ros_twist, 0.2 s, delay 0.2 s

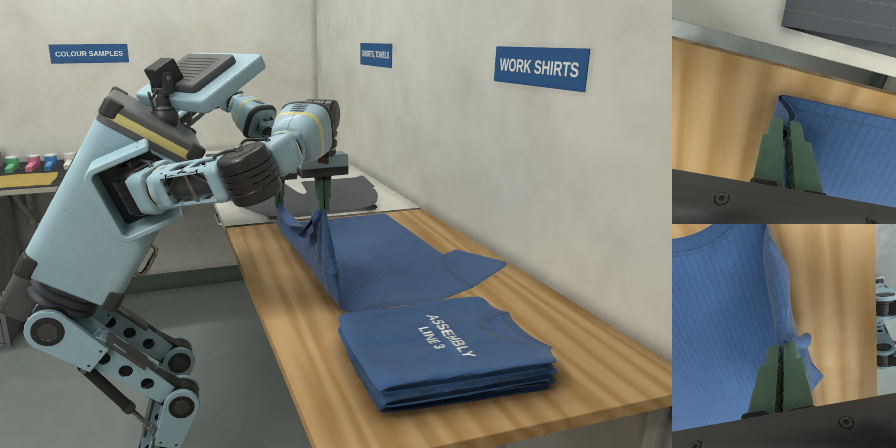R 472 -288 213, 1 0 -100, -100 -1 -1, 2. L 470 236 85, -1 -1 -100, 100 2 -1, 4. Base. Camera 120 -1558 588, 28 91 -30, 96 -29 -1

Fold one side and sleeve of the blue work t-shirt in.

right_twist: {linear: {x: 0.063, y: 0.002, z: 0.007}, angular: {x: 0.00, y: 0.00, z: 0.00}}
right_gripper: {position: 0.005}
left_twist: {linear: {x: 0.022, y: 0.001, z: 0.008}, angular: {x: 0.00, y: -0.04, z: 0.00}}
left_gripper: {position: 0.000}
cmd_vel: {linear: {x: 0.000, y: 0.000}, angular: {z: 0.00}}
